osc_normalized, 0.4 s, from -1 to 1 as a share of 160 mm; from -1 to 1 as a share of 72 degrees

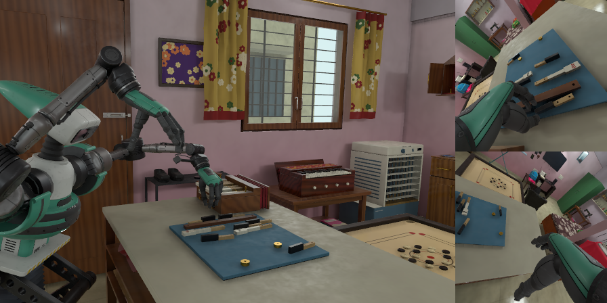R 482 -241 357, 0 0 -100, 100 0 0, 96, tips 15 -12 123, 21 106 124, 4 106 125, -13 107 122, -28 104 102. L 563 258 80, 1 1 -100, -70 71 0, 18, tips 15 -30 125, 24 -64 125, 6 -63 125, -10 -40 66, -21 -39 60. Base. Camera 694 -1095 466, -4 99 -13, 100 5 2

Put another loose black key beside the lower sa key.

[0.000, 0.000, 0.000, 0.000, 0.000, 0.000, -1.00, 0.000, 0.000, 0.000, 0.000, 0.000, 0.000, 0.000, 0.000, 0.000, 0.000, 0.000, 0.000, 0.000, 0.000, 0.000, -0.004, -0.071, -0.059, 0.000, 0.001, -0.083, 0.62, 0.000, 0.000, 0.000, 0.000, 0.000, 0.000, 0.000, 0.000, 0.000, 0.000, 0.000, 0.000, 0.000, 0.000, 0.000, 0.000, 0.000, 0.000]
